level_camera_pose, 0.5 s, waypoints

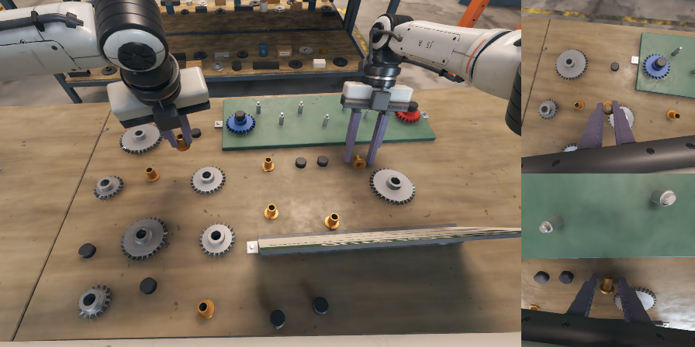R 235 464 387, -5 90 -43, 99 0 -12, 42. L -160 365 353, -11 94 32, 94 0 34, 17. Base. Camera 1302, 0 81 59, 100 0 0
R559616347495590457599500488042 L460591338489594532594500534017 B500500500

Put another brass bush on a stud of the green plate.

R559616347495590457599500488000 L460591338489594532594500534000
